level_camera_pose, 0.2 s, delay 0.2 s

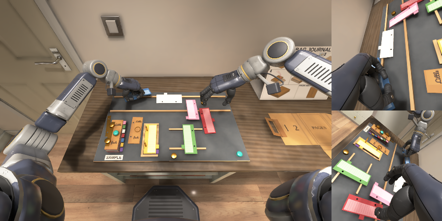R 195 411 335, 0 100 0, -100 0 8, 63, tips 15 8 124, 24 86 125, 6 86 125, -10 40 66, -22 39 60. L -155 521 446, 0 100 -1, -91 -1 -42, 5, tips 18 -32 106, 18 -60 108, 6 -45 64, -10 -42 58, -22 -41 52. Base. Head 0 54. Camera 1479, 0 81 58, 100 0 0
R549603334500600500400500508063t500500500i500500500m500500500r500500500l500500500 L461630362500600499409499458005t500500500i500500500m500500500r500500500l500500500 B500500500 E500500

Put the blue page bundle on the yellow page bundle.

L468630362500600499446499416001t500498499i500503499
